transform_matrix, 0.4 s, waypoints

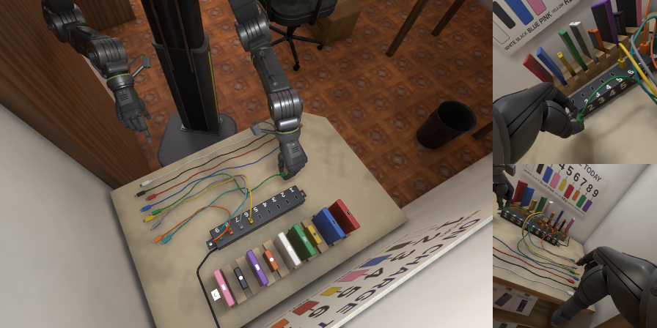R 407 81 142, 18 24 -96, 88 39 26, 60, tips 13 -11 103, 13 88 104, 5 36 63, -9 33 56, -18 33 50. L 455 468 76, 10 -11 -99, -78 -63 -1, 4, tips 10 -28 104, 13 -51 106, 5 -38 54, -8 -35 48, -18 -35 44. Base. Camera 763 405 759, -42 -6 -90, -16 99 1
right matrix: -0.432 0.884 0.178 0.407 0.891 0.387 0.237 0.081 0.141 0.261 -0.955 0.142; gripper: 0.060; thumb: 0.013 -0.011 0.103; index: 0.013 0.088 0.104; middle: 0.005 0.036 0.063; ring: -0.009 0.033 0.056; little: -0.018 0.033 0.050
left matrix: 0.617 -0.780 0.103 0.455 -0.772 -0.625 -0.114 0.468 0.153 -0.009 -0.988 0.076; gripper: 0.004; thumb: 0.010 -0.028 0.104; index: 0.013 -0.051 0.106; middle: 0.005 -0.038 0.054; ring: -0.008 -0.035 0.048; little: -0.018 -0.035 0.044
base: 0.000 0.000 0.000

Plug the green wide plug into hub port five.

right matrix: -0.432 0.884 0.177 0.408 0.891 0.387 0.238 0.081 0.141 0.261 -0.955 0.142; thumb: 0.013 -0.010 0.103; index: 0.013 0.089 0.104; middle: 0.006 0.037 0.063; ring: -0.009 0.034 0.056
left matrix: 0.559 -0.770 0.307 0.523 -0.680 -0.638 -0.362 0.445 0.475 -0.006 -0.880 0.087; gripper: 0.000; thumb: 0.013 -0.041 0.100; index: 0.015 -0.038 0.102; middle: 0.005 -0.038 0.053; ring: -0.009 -0.037 0.047; little: -0.018 -0.035 0.043
